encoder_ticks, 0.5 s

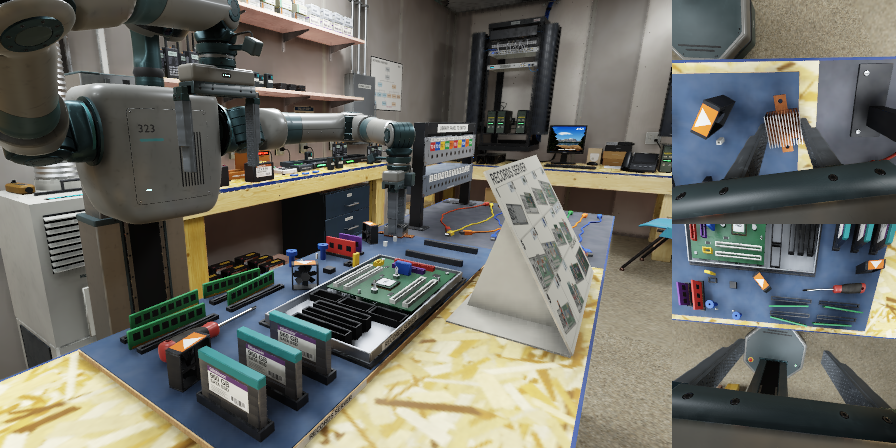R joints 109 19 -72 127 -61 97 -67, 361 -29 255, 0 0 -100, 0 -100 0, 128. L joints 110 86 -113 122 89 -86 46, 426 501 37, 0 0 -100, -19 98 0, 53. Torso joints 634. Camera 993 -475 325, -61 75 -24, 78 63 0
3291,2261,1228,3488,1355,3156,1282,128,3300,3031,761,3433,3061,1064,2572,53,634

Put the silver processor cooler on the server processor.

3291,2262,1228,3489,1356,3156,1282,128,3320,3025,788,3433,3089,1027,2554,43,634
